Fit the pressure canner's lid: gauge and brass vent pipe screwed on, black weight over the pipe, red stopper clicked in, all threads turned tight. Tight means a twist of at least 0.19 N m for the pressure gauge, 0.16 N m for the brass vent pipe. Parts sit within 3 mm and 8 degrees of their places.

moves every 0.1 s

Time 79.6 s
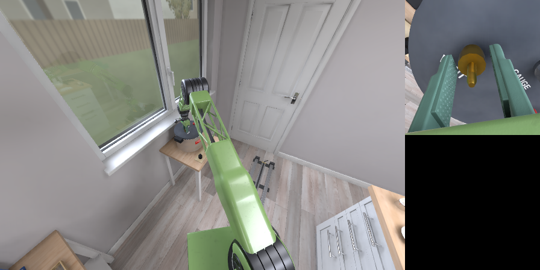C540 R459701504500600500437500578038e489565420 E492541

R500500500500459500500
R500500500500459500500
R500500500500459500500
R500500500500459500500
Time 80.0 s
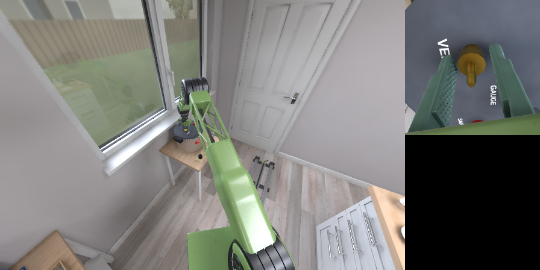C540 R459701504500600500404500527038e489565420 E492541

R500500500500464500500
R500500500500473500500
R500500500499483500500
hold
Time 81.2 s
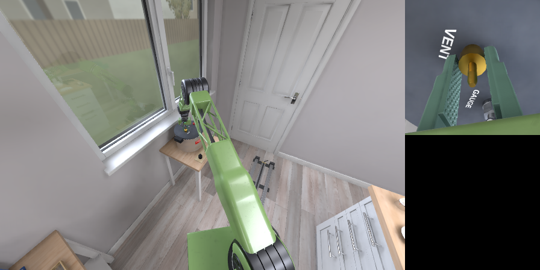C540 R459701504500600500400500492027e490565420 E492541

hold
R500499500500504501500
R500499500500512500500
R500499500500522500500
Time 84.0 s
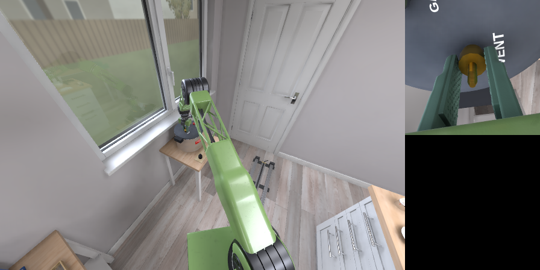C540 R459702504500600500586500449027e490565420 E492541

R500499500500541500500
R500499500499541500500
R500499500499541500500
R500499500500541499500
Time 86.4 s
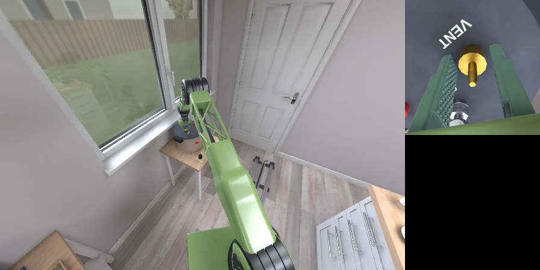C540 R459701504500600500420500440038e490565420 E492541

R500500500500472500500
R500500500500464500500
R500500500500460500500
R500500500500459500500
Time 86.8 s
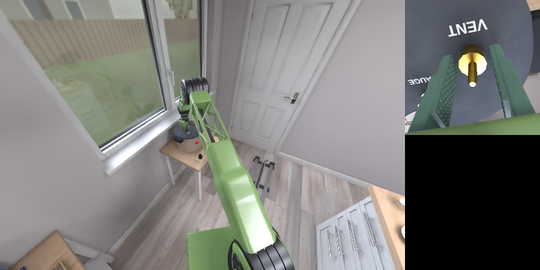C540 R459701504500600500462500408038e490565420 E492541

R500500500500459500500
R500500500500459500500
R500500500500459500500
R500500500500459500500
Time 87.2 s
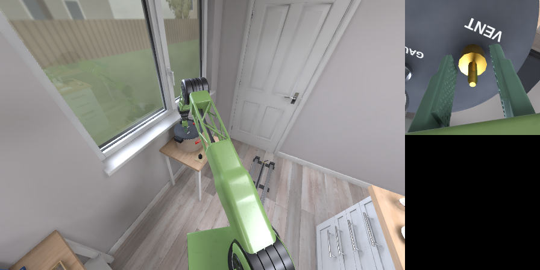C540 R459701504500600500522500402038e490565420 E492541

R500500500500459500500
R500500500500459500500
R500500500499459500500
R500500500499459500500
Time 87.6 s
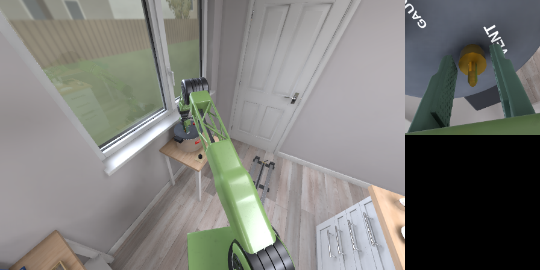C540 R459701504500600499574499433038e490565420 E492541

R500500500500459500500
R500500500500459501500
R500500500500459501500
R500500501500460500500
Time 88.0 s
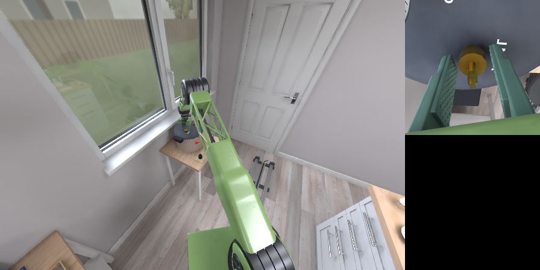C540 R459702504500600500599500488038e490565420 E492541

R500500500500459500500
R500500500500459500500
R500500500500459500500
R500500500500459500500
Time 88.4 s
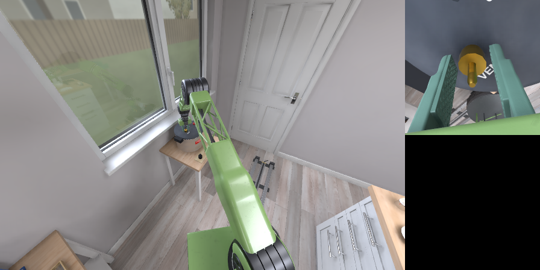C540 R459701504500600499588500547038e490565420 E492541

R500500500500459500500
R500500500500459500500
R500500500500459501500
R500500500500459501500
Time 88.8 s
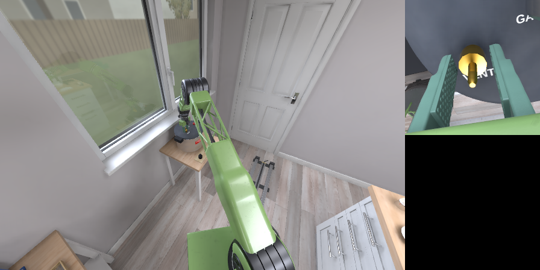C540 R459701504500600499545501589038e490565420 E492541

R500500500500460500500
R500500500500460500500
R500500500500459500500
R500500500500459500500
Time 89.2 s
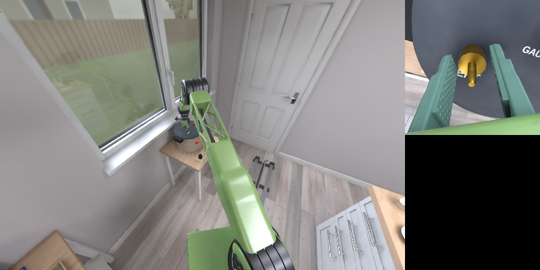C540 R459701504500600499486501599038e490565420 E492541

R499500500500459500500
R500500500500459500500
R501500500500459500500
R500500500500459501500
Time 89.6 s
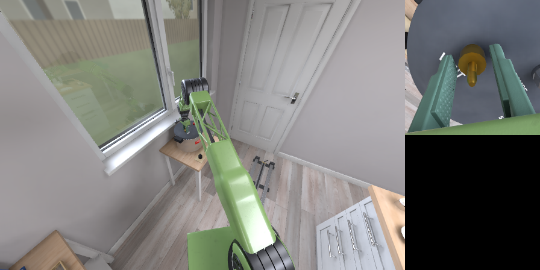C540 R459701504500600499431501573038e490565420 E492541

R500500500500459501500
R500500500500459500500
R500500500500459500500
R500500500500461500500
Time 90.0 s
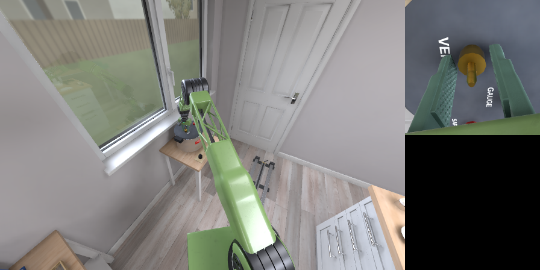C540 R459702504500600499402500520038e490565420 E492541

R500500500500468500500
R500500500500477500500
R500500500500488501500
R500500500
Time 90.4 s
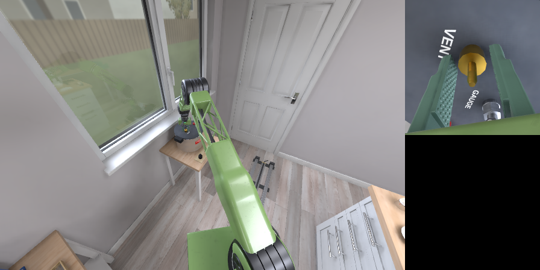C540 R459701504500600499400500492038e490565420 E492541

hold
hold
hold
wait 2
R500501500
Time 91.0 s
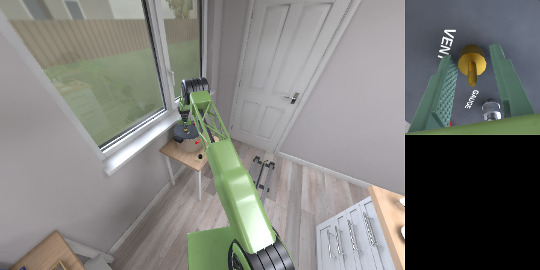C540 R459702504500600499400500492038e490565420 E492541

hold
hold
hold
R500500500500500500462
hold
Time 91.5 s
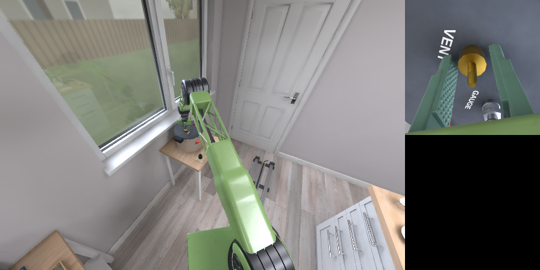C540 R459702504500600499400500492033e490566420 E492541

hold
hold
hold
hold
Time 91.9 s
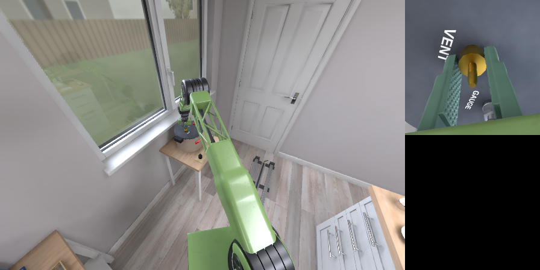C540 R459702504500600499400500492027e490566420 E492541

R500499500500501500500
R500499500500508499500
R500499500500517499500
R500499500500527500500
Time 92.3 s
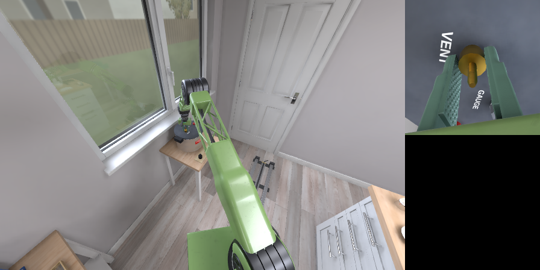C540 R459702504500600499400500509027e490566420 E492541

R500499500500535500500
R500499500500538499500
R500499500500538499500
R500499500500538500500
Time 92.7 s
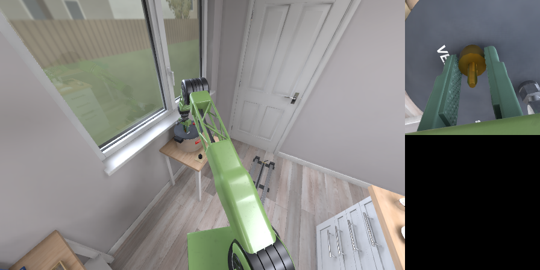C540 R459702504500600500421500561027e490565420 E492541

R500499500500539500500
R500499500500539499500
R500499500500539500500
R500499500500539500500
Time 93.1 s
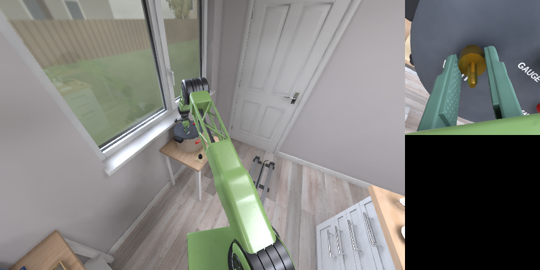C540 R459702504500600500467500594027e490565420 E492541

R500499500500539500500
R500499500500538500500
R500499500500538500500
R500499500500539500500
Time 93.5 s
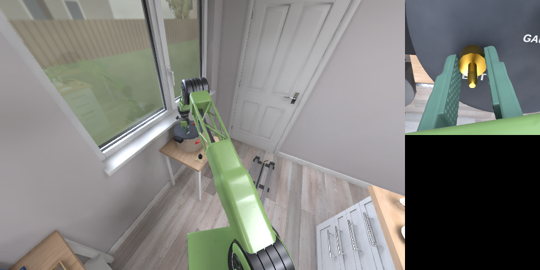C540 R459702504500600500524500597027e490565420 E492541

R500499500499539500500
R500499500500539500500
R500499500500539500500
R500499500500539500500
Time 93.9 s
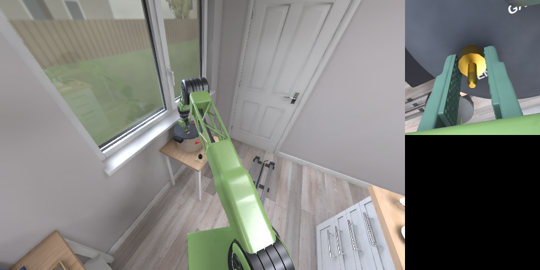C540 R459702504500600500573500568027e490565420 E492541

R500499500500538500500
R500499500500538500500
R500499500500539500500
R500499500500539500500
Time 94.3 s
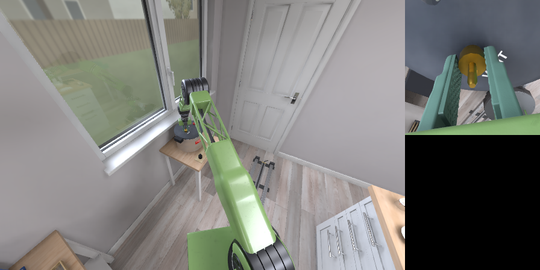C540 R459702504500600500599500517027e490565420 E492541

R500499500500539500500
R500499500500539500500
R500499500500537500500
R500499500500531500500
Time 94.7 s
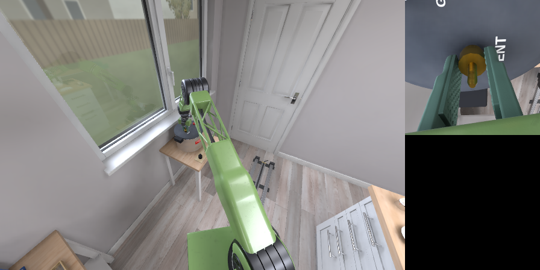C540 R459702504500600500593500463027e490565420 E492541

R500499500499523500500
R500499500499513500500
R500500500500505500500
hold
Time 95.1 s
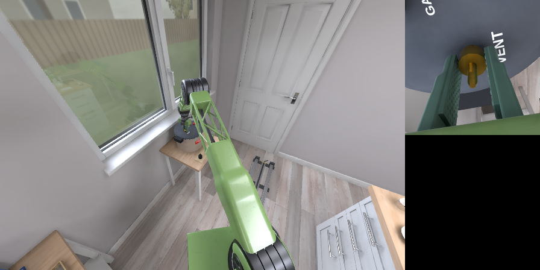C540 R459702504500600500586500449027e490566420 E492541

hold
R500500500500501500515
hold
hold
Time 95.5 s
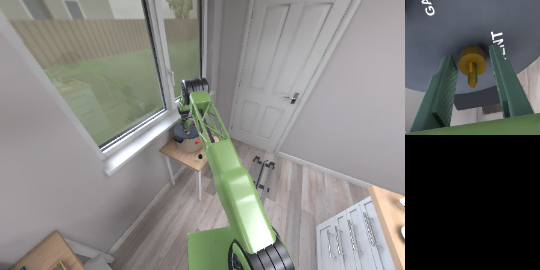C540 R459702504500600500586500448042e490566420 E492541

R500500500500500500500
hold
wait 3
R500500500500492500496
R500500500500485500493
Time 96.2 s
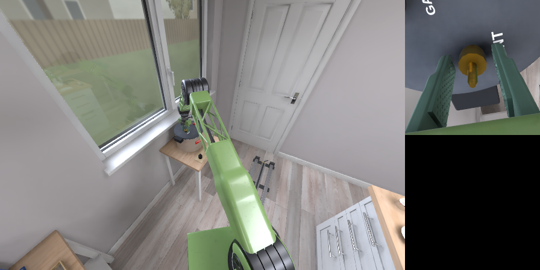C540 R459702504500600500588500452042e490566420 E492541

R500500500500482500500
R500500500500483500500
R500500500500489500500
hold
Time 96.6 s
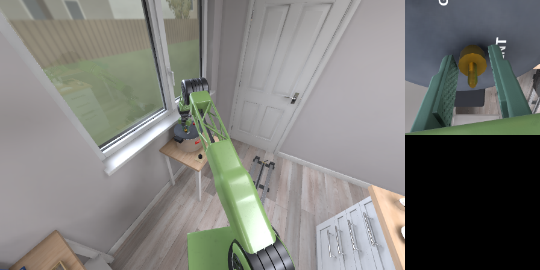C540 R459702504500600500596500473035e490566420 E492541

hold
R500500500500500500465
hold
hold
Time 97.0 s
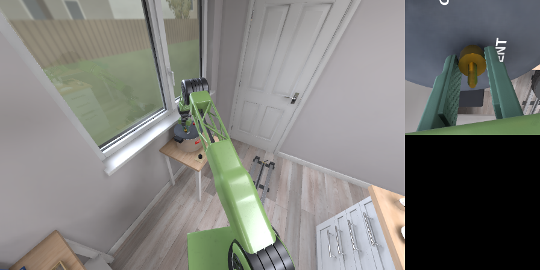C540 R459702504500600500597500474027e490566420 E492541

hold
R500499500500501500500
R500499500500503500500
R500499500500506500500
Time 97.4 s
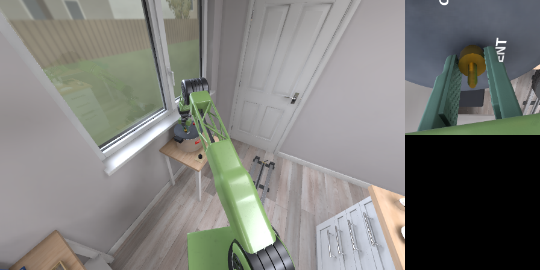C540 R459702504500600500596500473027e490566420 E492541

R500499500500508500500
R500499500500508500500
hold
hold
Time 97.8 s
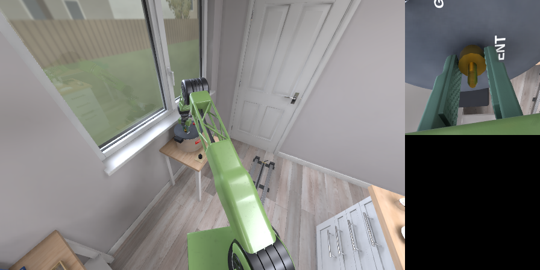C540 R459702504500600499594500465027e490566420 E492541

R500500500500502500515
hold
hold
hold
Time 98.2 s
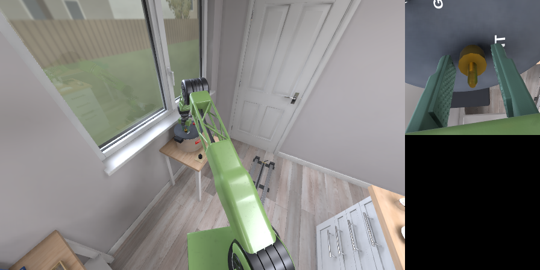C540 R459702504500600499593500464042e490566420 E492541

hold
hold
R500490500
R500479500
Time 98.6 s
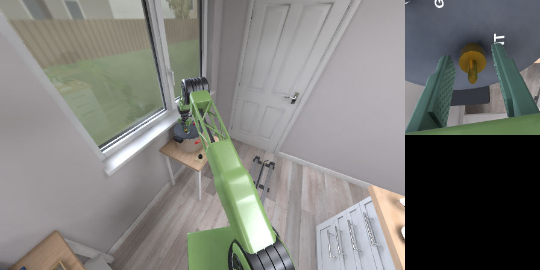C540 R459699504500600499593500463042e490565420 E492541

R501469500500499500500
R502467499500498500516
R506474494500495500500
R511483489500491500500
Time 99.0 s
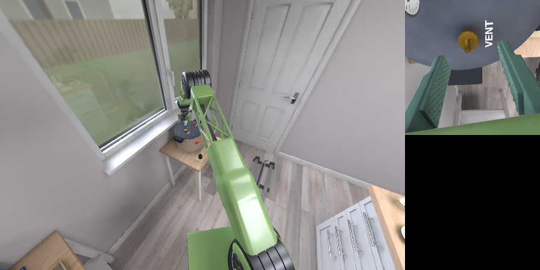C540 R461687502500600500595500469058e492555416 E492541

R517497484500487500500
R521505481500484500500
R524510478500482500500
R523510478500481500500
